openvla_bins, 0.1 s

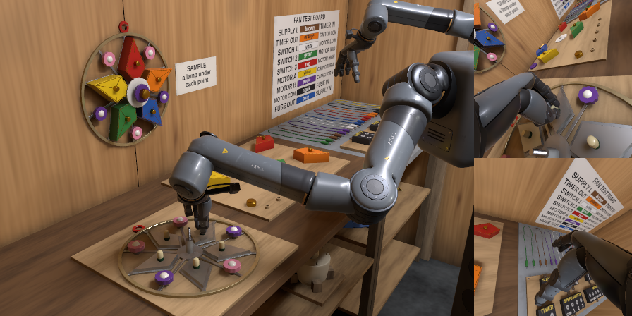R 384 -285 1572, 0 93 36, -30 -35 89, 96, tips 17 -13 122, 29 106 123, 6 107 125, -18 107 121. L -82 161 1085, 5 89 45, 14 44 -89, 2, tips 16 -36 123, 24 -53 124, 6 -56 124, -14 -43 58. Base. Camera 586, 0 -93 -36

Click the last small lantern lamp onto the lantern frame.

128 128 128 128 128 128 255 128 128 128 128 128 128 128 128 128 128 128 128 128 130 129 128 128 128 0 128 128 128 128 128 128 128 128 128 128 128 128 128 128 128
